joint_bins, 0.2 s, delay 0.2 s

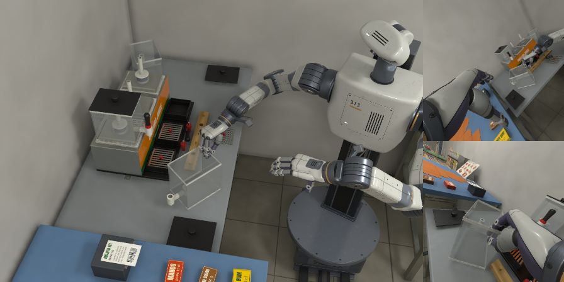R joints -39 35 42 131 36 -44 31, 404 -487 161, 49 2 -87, 80 -41 44, 0, tips 15 38 124, 24 52 125, 6 52 125, -11 43 56, -22 42 51. L joints 84 7 -42 69 97 -82 -30, 573 -88 458, 0 -36 -93, 0 93 -36, 96, tips 15 12 123, 21 -106 124, 4 -106 125, -13 -107 122, -28 -104 102. Torso joints 620. Base. Camera 1433 153 1527, -59 -35 -73, -52 85 1

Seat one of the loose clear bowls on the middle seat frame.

134 119 121 127 115 127 131 0 128 128 128 128 128 128 128 128 128 128 128 128 128 128 128 128 128 128 128 128 128 128 255 128 128 128 128 128 128 128 128 128 128 128 128 128 128 128 128 128 128 128
